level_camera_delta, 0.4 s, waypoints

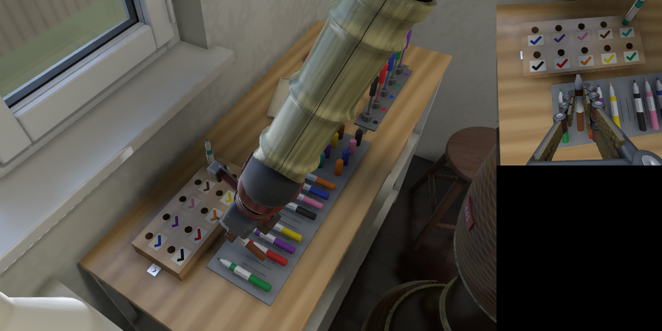R -64 670 412, -26 93 28, 61 -6 79, 14. Camera 755, -4 76 65, 100 6 0

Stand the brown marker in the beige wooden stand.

R462462561537509538486
